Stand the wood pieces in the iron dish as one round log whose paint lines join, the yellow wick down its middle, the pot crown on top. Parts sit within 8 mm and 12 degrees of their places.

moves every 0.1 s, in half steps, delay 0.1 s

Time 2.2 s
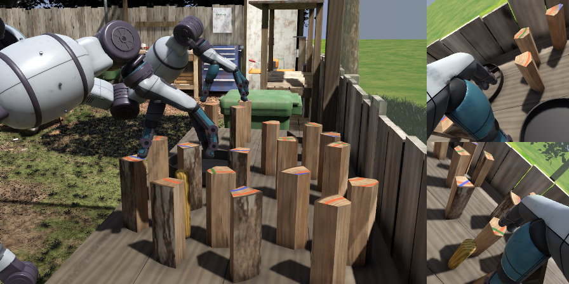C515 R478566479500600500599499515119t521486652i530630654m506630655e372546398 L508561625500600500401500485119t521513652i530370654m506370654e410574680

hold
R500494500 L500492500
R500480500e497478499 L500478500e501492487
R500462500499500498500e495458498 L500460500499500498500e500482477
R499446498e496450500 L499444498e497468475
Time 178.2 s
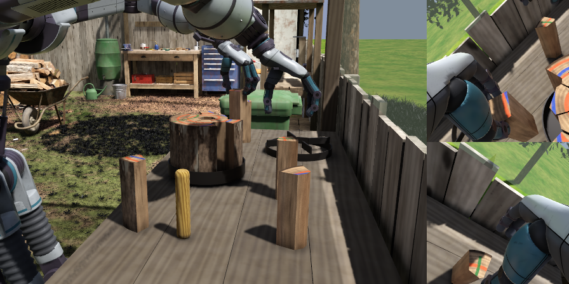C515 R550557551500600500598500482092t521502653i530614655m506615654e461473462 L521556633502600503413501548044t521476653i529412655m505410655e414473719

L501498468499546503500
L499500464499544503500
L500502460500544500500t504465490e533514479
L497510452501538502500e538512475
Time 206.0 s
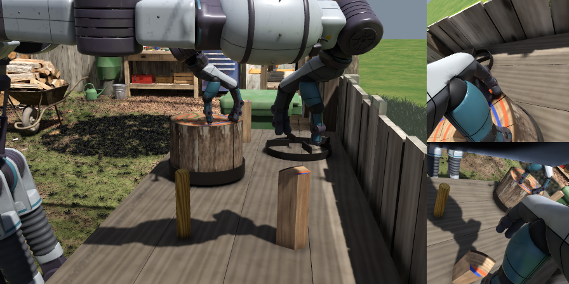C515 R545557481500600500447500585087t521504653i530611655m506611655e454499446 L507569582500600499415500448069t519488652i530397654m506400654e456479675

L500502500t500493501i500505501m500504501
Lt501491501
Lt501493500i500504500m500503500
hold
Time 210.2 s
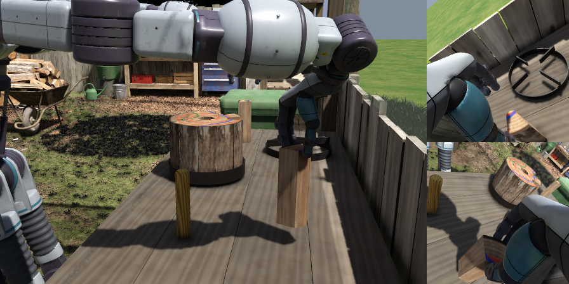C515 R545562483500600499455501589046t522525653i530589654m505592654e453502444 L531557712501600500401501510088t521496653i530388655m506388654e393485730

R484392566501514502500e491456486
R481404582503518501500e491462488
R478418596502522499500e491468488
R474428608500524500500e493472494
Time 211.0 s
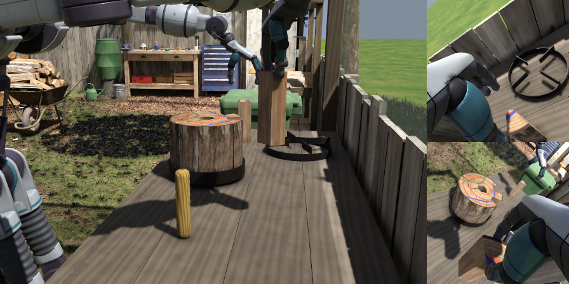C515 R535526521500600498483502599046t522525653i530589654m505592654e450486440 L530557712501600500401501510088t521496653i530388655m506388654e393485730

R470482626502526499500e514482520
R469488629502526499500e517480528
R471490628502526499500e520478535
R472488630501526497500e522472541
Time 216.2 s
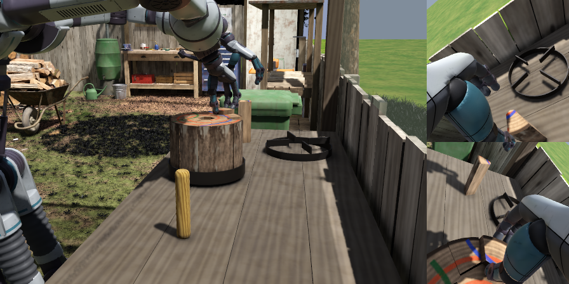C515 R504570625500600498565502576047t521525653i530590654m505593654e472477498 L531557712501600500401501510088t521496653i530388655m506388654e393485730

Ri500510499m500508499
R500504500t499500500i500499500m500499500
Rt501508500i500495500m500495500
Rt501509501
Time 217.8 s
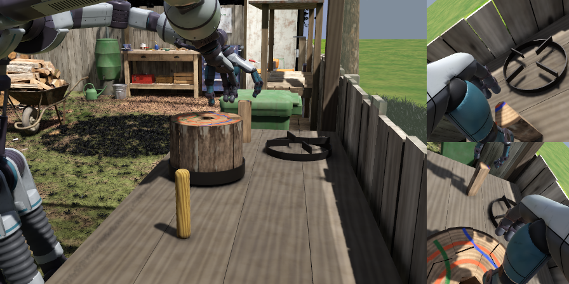C515 R502561613500600499558501581070t521513653i530603654m505604654e469470487 L530572712501600500401501510071t522488653i530397654m506396654e395488730

R485490407501464502500 L501530497t500496500i500505500m500505500
R485498418499462503500 L498518501t500496500i500505500m500505500
R486500422499460503500 Lt500496500i500505500m500505500
R487500424499460503500e470534426 Lt500496500i500505500m500505500
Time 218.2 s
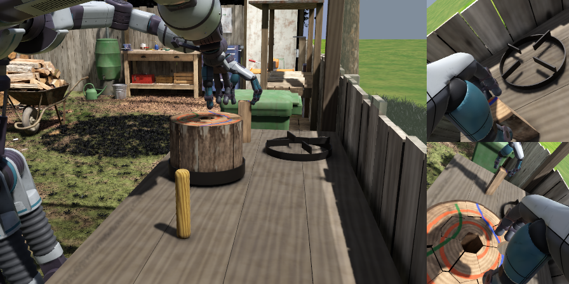C515 R499559593501600499535501594070t521513653i530603654m505604654e463471465 L530578712501600500401501510060t522484653i530403655m506403654e397490729

R487500419499458503500e470540430 Lt500496500i500505500m500505500
R486500416499456503500e469548433 Lt500496500i500505500m500505500
R484502410499454503500e467554435 Lt500496500i500505500m500505500
R483502404499452503500e464550439 Lt499500500i499500500m499500500
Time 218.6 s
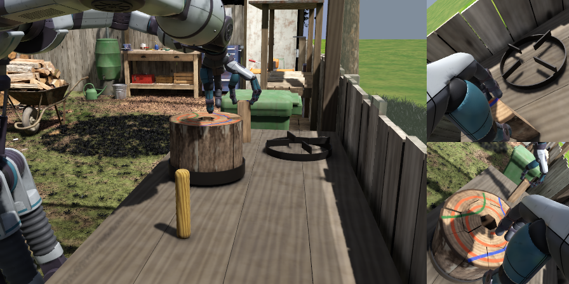C515 R495559576501600499504501600070t521513653i530603654m505604654e456479450 L530578712501600500401501510051t521480653i530409655m506408654e396489729

R483502396499446503500e464544443 Lt501487498i500507499m500503499
R481504385499440503500e464536449 Lt502473495i500515497m500507498
R478504378499436503500e465528453 L500500500t503465491i500522494m501511496
R478502372499434503500e466518459 Lm501512496
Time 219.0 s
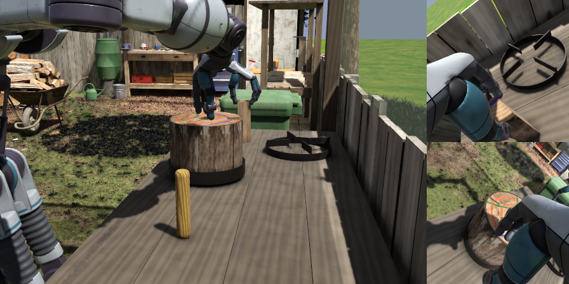C515 R491559553501600500463501593070t521513653i530603654m505604654e448489437 L530578712501600500401501510047t522476653i530410655m505408654e396489729

R477504370497434503500e470512466 Lt503466491i499524493m501515496
R477500370497432503500e472504470 Li499524494
R477504370497434503500e472502472
R477502370496442501500e464500466
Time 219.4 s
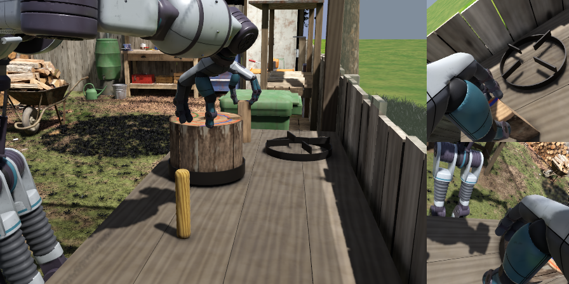C515 R487560525501600501423500564070t521513653i530603654m505604654e440492428 L530578712501600500401501510045t522476653i531413654m505409654e397490729

R477502370496454501500e458498462 Lt503466491i498518495
R478502378496468501500e453498460
R480502394497482503500e454500462
R487500424496492501500e464500473
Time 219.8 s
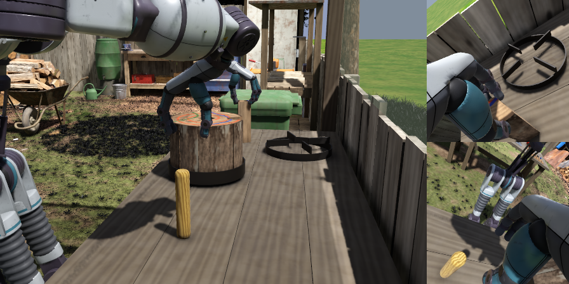C515 R482560499501600501408500539070t521513653i530603654m505604654e430492419 L530578712501600500401501510043t522475653i532415654m504409655e397489729

R493502452e477500483
R498500477
hold
hold
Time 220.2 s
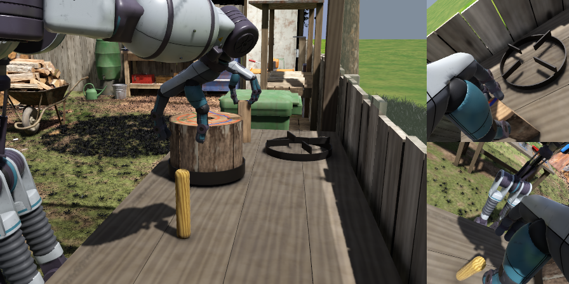C515 R481560490501600500407501537070t521513653i530603654m505604654e423492414 L530578712501600500401501510043t522475653i532415654m504409655e396489729

hold
L500486500
L499470498
L500440496500502500500
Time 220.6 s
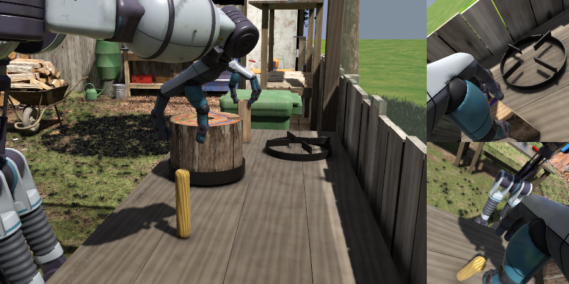C515 R481560490500600500407501537070t521513653i530603654m505604654e424492414 L530576712501600500401501510043t522475653i532415654m504409655e396489729

L499412492500508500500
L499388481500520500500e490474502
L499376468500534500500e497472499
L498378456500550500500e511476494
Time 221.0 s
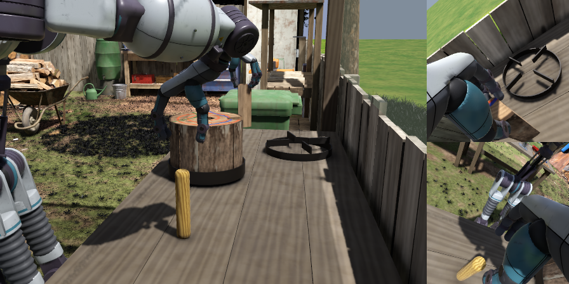C515 R481560490501600499407501537070t521513653i530603654m505604654e424492414 L530557709502600500402501520043t522475653i532415654m504409655e393486730

L497392446501562502500e526480488
L500408436501568502500e540482481
L501424427500568500500e551482477
L500436419498568501500e560484471
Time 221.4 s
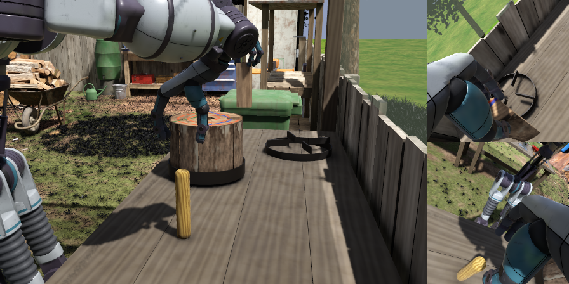C515 R481560490500600499407501537070t521513653i530603654m505604654e424492414 L530535697502600501421501561043t522475653i532415654m504409655e398481728

L497448412499568503500e564484466
L499456404501568502500m502516495e568484460
L499466400501568502500e574484453
L498482396499570503500e579492449
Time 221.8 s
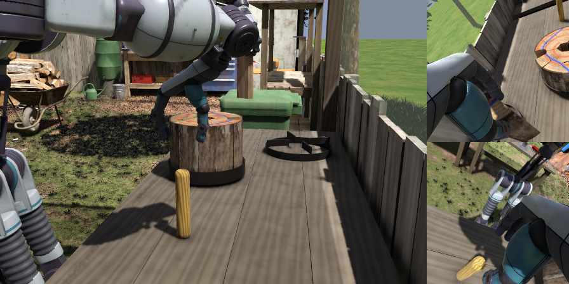C515 R481560490501600499407501537070t521513653i530603654m505604654e424492414 L529524678502600501460500592043t522475653i532415654m504409655e410478721

L500486396499570503500e579494443
L500494396501568502500e581496438
R500498500 L500494396500568500500e579494432
L497500394501568502500e579496426
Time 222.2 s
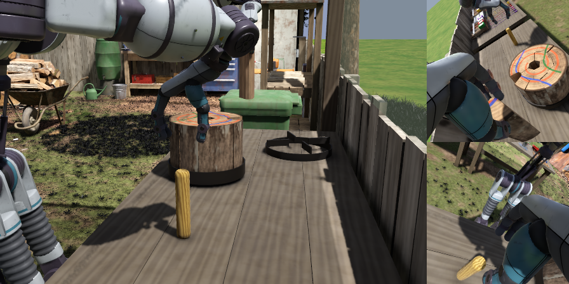C515 R481560490501600499407501537070t521513653i530603654m505604654e424492414 L529521656502600500510500599043t522475653i532415654m504409655e426476710

L497496394501568502500e577494420
L497498394503568501500e575494415
L497500394503568501500e571494410
L497498394502568499500e568494407
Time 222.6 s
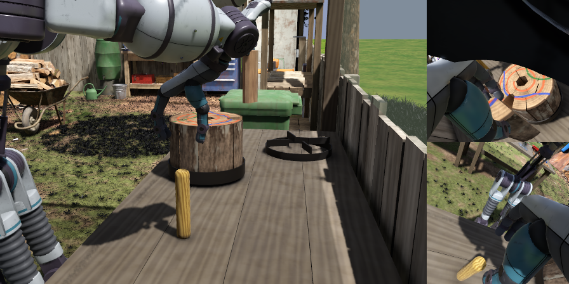C515 R481560490500600499407501537070t521513653i530603654m505604654e424492414 L528521634502600500557499582043t522475653i532415654m504409655e443475694

L498498396500566500500e563494404
L497506405501562502500e555498407
L497520418503558501500e547504414
L498550443502554499500e535518434
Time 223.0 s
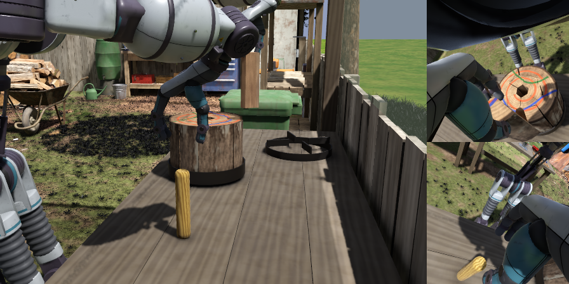C515 R481560489500600499407501537070t521513653i530603654m505604654e424492414 L528522612502600499589499546043t522475653i532415654m504409655e456474674

L500578470502552499500e523516453
L499604492502546499500e517518466
L499620498502540499500e514534475
L500610500500528500500e510542486
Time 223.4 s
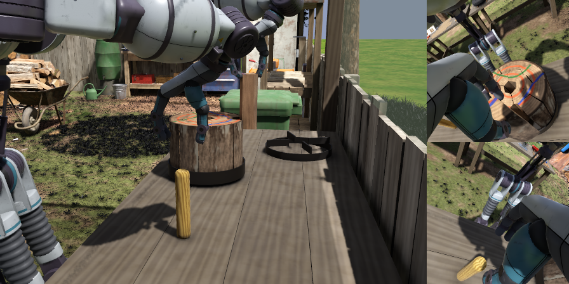C515 R481560490500600499407501537070t521513653i530603654m505604654e424492414 L528541606502600500599498510043t522475653i532415654m504409655e462478663

L500594500500516500500e507542491
L500562500t502466491i497518495m503517495e503528497
L498536501e499516498
L498516501e500508500
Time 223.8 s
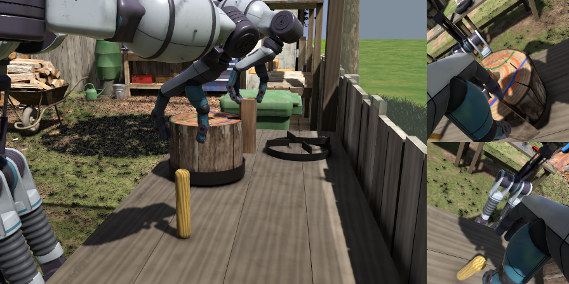C515 R481560490501600500407501537070t521513653i530603654m505604654e424492414 L528559606502600500600498499043t522475653i531415654m505409655e464487660

Le501502502
hold
hold
hold
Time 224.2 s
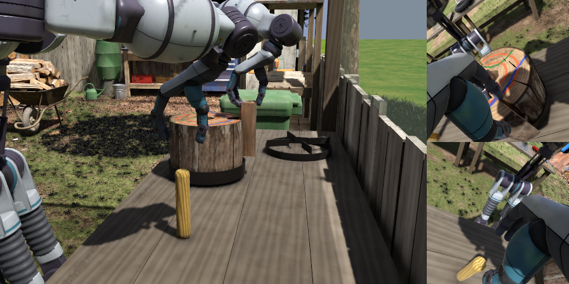C515 R481560490500600499407501537070t521513653i530603654m505604654e424492414 L528561606502600500600498499043t522475653i531415654m505408655e464488660

hold
L497500499498506501500
L496500500499510503500
L491502499500508504500
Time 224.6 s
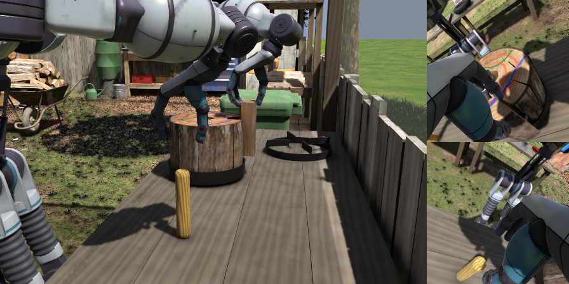C515 R481560490500600499407501537070t521513653i530603654m505604654e424492414 L528561606501600499600499496043t522475653i531415654m505408655e464488660

L484504497500502504500
L475506496
L469504497
L471504496
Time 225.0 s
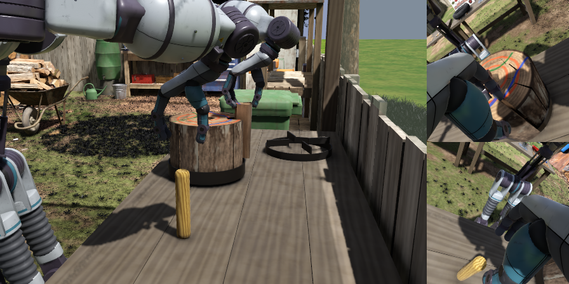C515 R481560489500600500407501537070t521513653i530603654m505604654e424492414 L524562606499600499600501495043t522475653i531415654m505408655e463489661

L475504496e494496513
L484504497
L490504497
L495514498
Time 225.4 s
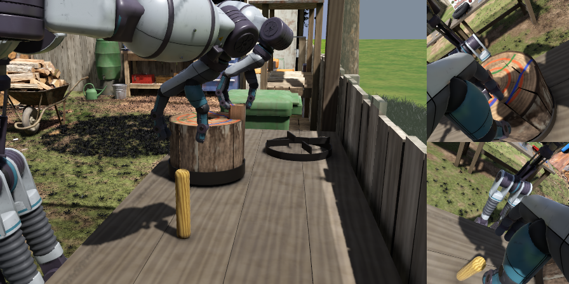C515 R481560490501600500407501537070t521513653i530603654m505604654e424492414 L519563605499600499600501495043t522475653i531415654m505408655e462488665

L497518499
L497518499499500498500
L493518498500500494500
L493516498t501466491m503517494
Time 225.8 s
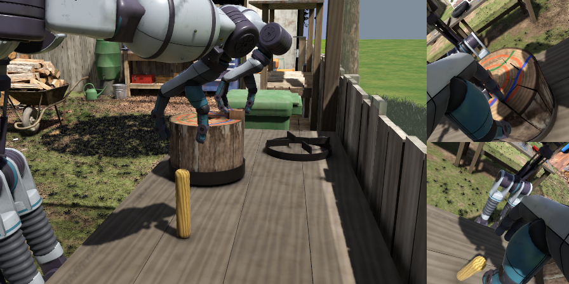C515 R481560490500600500407501537070t521513653i530603654m505604654e424492414 L518567605500600499600500495043t522475653i531415654m505408655e462491665

L496510500
hold
hold
hold
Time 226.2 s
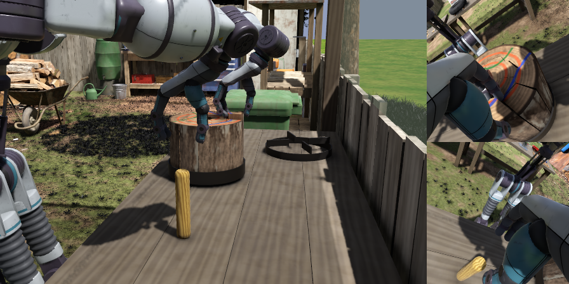C515 R481560490500600500407501537070t521513653i530603654m505604654e424492414 L518570605502600499600498495044t522476653i531415654m506408655e461492667

hold
L498496501501502497500
L498492501
Le499490498
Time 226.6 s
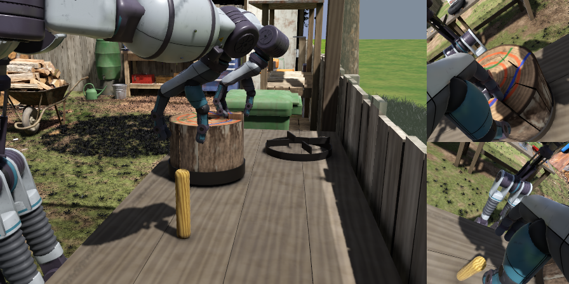C515 R481560490500600500407501537070t521513653i530603654m505604654e424492414 L518569605503600499600497494044t521476653i531415654m506408655e461491667

L499498498
L499502498
L500504500
L500502500
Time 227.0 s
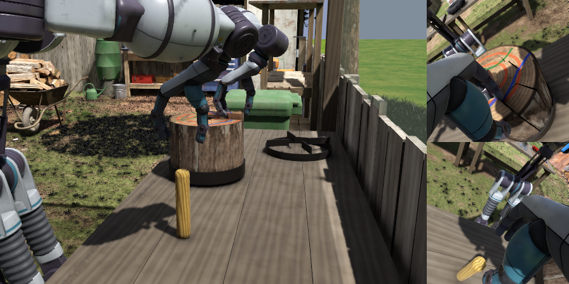C515 R480560490500600500407501537070t521513653i530603654m505604654e424492414 L517569605503600500600497494044t521476653i531415654m506408655e461490666

hold
hold
hold
Lt495509499i500490500m500490500
Lt495515499m500488500
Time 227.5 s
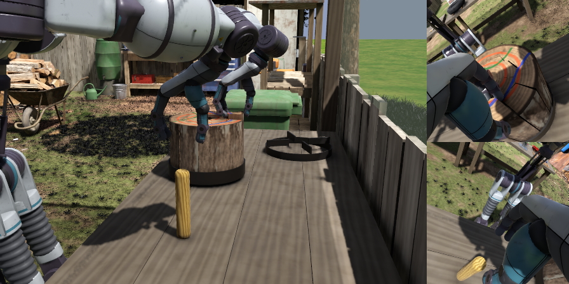C515 R481560490500600500407501537070t521513653i530603654m505604654e424492414 L518570605503600500600497494044t521476653i531415654m506408655e461491667

Lt495516499i500490499m500487500
Lt498509500i500494500m500495500
Lt500496500i500501500m500502500
Lt501491501i499503501m500505500
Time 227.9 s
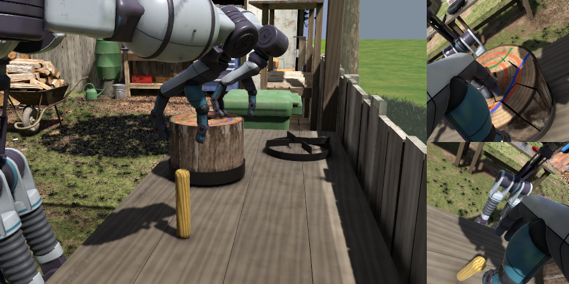C515 R480560490500600500407501537070t521513653i530603654m505604654e424492414 L518569605503600499600497494070t516490652i531404654m506395655e461491667

Lt501491501i499504501
Lt500494500
L500500500t500497500m500501500
hold
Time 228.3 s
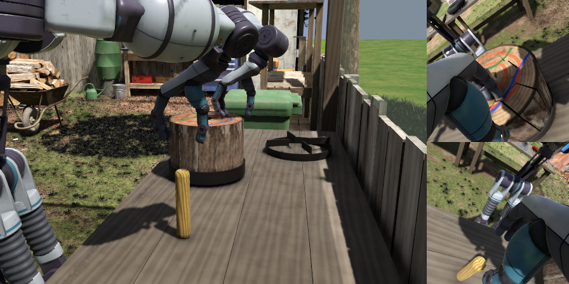C515 R481560490500600500407501537070t521513653i530603654m505604654e424492414 L518570605503600499600497494056t517480653i530408655m506400655e461491667

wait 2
R500512500t500504500i500498500m500498500 L500486500t504502500i500494500m499502500
R500528500t500507500i500495500m500495500 L503468501500498500500t504505500i500491500m499499500
R498550501i500495500 L509448512500490500500t503508500i500489500m500495500e497474510
R497564499t500505500i500495500m500495500 L517440523500478500500t501510500i500489500m500491500e493470515
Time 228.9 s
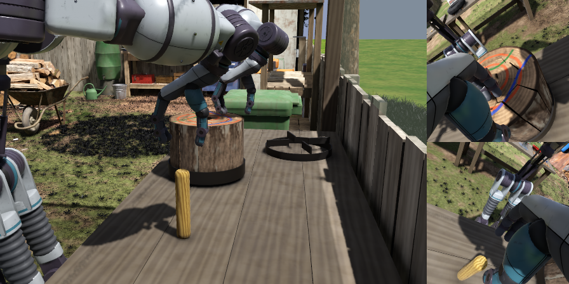C515 R481563490500600499407501537065t521516653i530601654m505602654e424493415 L518566605503600499600497494059t520482653i530403655m506401655e461490667

R500568500t500503500i500495500m500495500 L529446538500458500500t500511500i500490500m500490500e488480526
R502560499t500503500i500495500m500495500 L540460551498440501500e484492532
R501548502t500503500i500495500m500495500 L543476559499432503500e482502537
R499532503t500504500i500496500m500495500 L542482557498430501500e479504540
